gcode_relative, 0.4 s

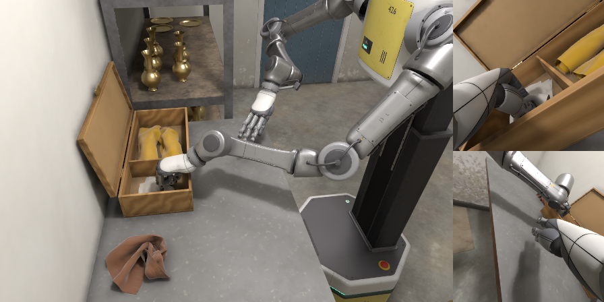R 461 -35 68, 3 3 -100, 64 77 4, 39, tips 30 105 101, 29 155 105, 5 166 110, -19 156 105. L 813 170 30, 28 0 -96, -96 -1 -28, 0, tips 18 -45 135, 18 -60 136, 7 -49 68, -11 -47 60. Base. Camera 710 924 742, -9 -78 -61, -99 12 0

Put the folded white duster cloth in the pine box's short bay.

T1 G91 G1 X0.0 Y0.0 Z0.0 A0.0 B0.0 C0.0 S39.2
T2 G91 G1 X0.0 Y0.0 Z0.0 A0.0 B0.0 C0.0 S12.6
T2 M100 (thumb) -6.0 42.2 9.5
T2 M100 (index) -5.0 -36.6 9.0
T2 M100 (middle) 0.1 2.2 8.0
T2 M100 (ring) 0.0 2.6 10.0
